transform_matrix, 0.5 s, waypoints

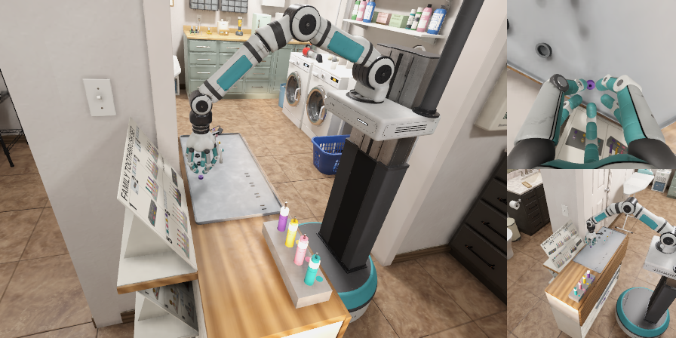R 703 -50 55, 0 1 -100, 39 92 0, 33, tips 0 -25 147, 24 -7 147, 15 20 147, -14 20 147, -23 -8 147. Base. Camera 902 851 632, -35 -77 -53, -93 37 9
matrix: -0.922 0.386 -0.003 0.703 0.386 0.922 0.005 -0.050 0.005 0.003 -1.000 0.055; gripper: 0.033; thumb: 0.000 -0.025 0.147; index: 0.024 -0.007 0.147; middle: 0.015 0.020 0.147; ring: -0.014 0.020 0.147; little: -0.023 -0.008 0.147
base: 0.000 0.000 0.000

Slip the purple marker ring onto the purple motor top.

matrix: -0.922 0.386 -0.003 0.705 0.386 0.922 0.005 -0.050 0.005 0.003 -1.000 0.017; thumb: 0.000 -0.024 0.147; index: 0.023 -0.007 0.147; middle: 0.014 0.019 0.147; little: -0.023 -0.007 0.147
